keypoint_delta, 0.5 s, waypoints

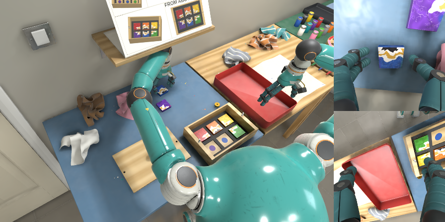R 480 666 617, 0 100 0, -97 0 -26, 126, tips 0 -75 146, 12 74 147, -12 74 147. L 8 827 820, 1 100 -1, -77 0 -63, 76, tips 0 47 146, 12 -46 147, -12 -46 147. Base. Camera 862, 3 78 63, 100 -3 0

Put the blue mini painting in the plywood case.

R500500500 L493501506495499497499500507t500500500i500500500m500500500 B500500500
